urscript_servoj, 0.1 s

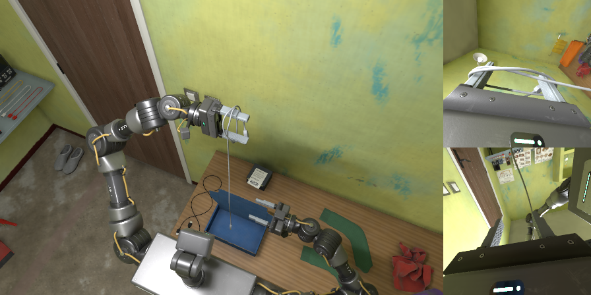R joints 41 49 -29 138 -37 15 84, 378 -82 606, 0 100 0, -100 0 0, 60. L joints 136 31 -78 88 -13 32 -135, 401 -20 1079, 0 -100 0, 0 0 -100, 94. Torso joints 934. Base. Camera -61 -196 1793, 46 25 -85, 41 -91 -5
servoj([0.7199, 0.8553, -0.5120, 2.4048, -0.6383, 0.2702, 1.4575]) # right
rq_move(115) # right
servoj([2.3724, 0.5382, -1.3570, 1.5398, -0.2204, 0.5652, -2.3484]) # left
rq_move(38) # left
set_torso([0.934])
set_base([0.000, 0.000, 0.0000])

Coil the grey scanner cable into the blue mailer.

rq_move(36) # left
set_base([0.000, 0.000, -0.0001])
